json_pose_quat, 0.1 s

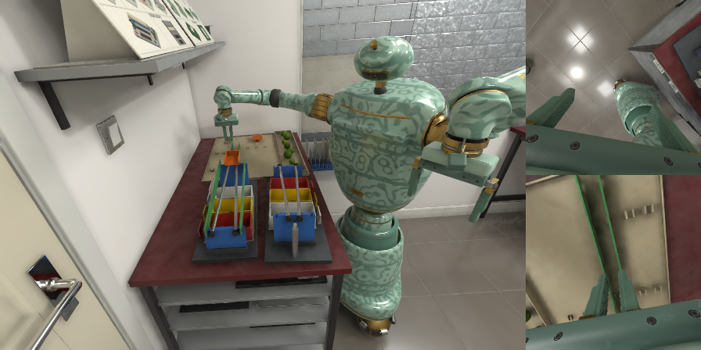R 390 -593 139, 1 2 -100, 82 -58 0, 16. L 384 331 250, 1 0 -100, 0 -100 0, 110. Base. Camera 936 457 592, -50 -71 -50, -80 60 -6
{"right": {"position": [0.390, -0.593, 0.139], "rotation": [0.005, -0.887, -0.461, -0.007], "gripper": 0.016}, "left": {"position": [0.384, 0.331, 0.250], "rotation": [0.001, 1.000, 0.000, 0.005], "gripper": 0.110}, "base": [0.000, 0.000, 0.000]}

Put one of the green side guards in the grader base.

{"right": {"position": [0.389, -0.610, 0.096], "rotation": [-0.002, -0.887, -0.462, -0.002]}}
